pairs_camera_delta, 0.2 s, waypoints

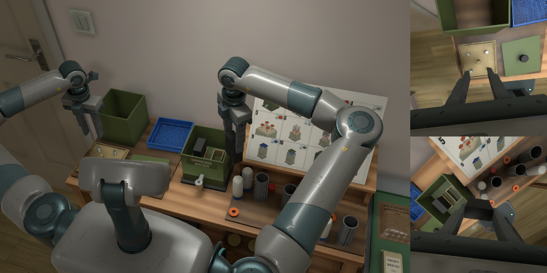R 89 14 1232, 5 70 71, 42 63 -65, 64. L -400 -14 1418, 4 69 72, 96 18 -23, 45. Base. Camera 1175, -4 -69 -72

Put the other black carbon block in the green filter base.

R: position x=-35 y=-50 z=+33 rotation rx=+1.7 ry=+18.1 rz=+18.6 grip=-10 | L: position x=+0 y=+0 z=+0 | base forward=+0 left=+0 turn_left=+0.0
